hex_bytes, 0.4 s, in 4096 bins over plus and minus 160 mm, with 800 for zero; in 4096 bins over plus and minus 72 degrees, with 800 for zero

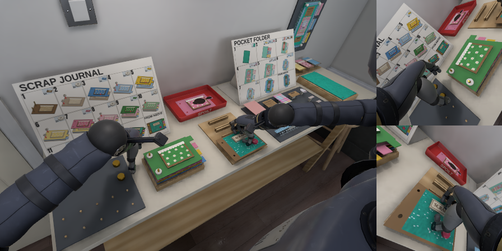R 235 577 540, 0 100 0, -53 0 85, 22, tips 17 21 106, 17 73 107, 7 44 75, -10 41 66, -21 39 59. L -133 493 369, 0 100 -1, 7 -1 -100, 74, tips 15 -2 125, 24 -91 126, 6 -92 125, -10 -40 66, -21 -39 59. Base. Camera 598, 4 69 72, 100 -6 0

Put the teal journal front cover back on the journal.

800800800800800800C468008008008017FF80E8008008008008008008008008005B3863A687F38119AF3A5800800800800800800800800800800800800800800800800800800
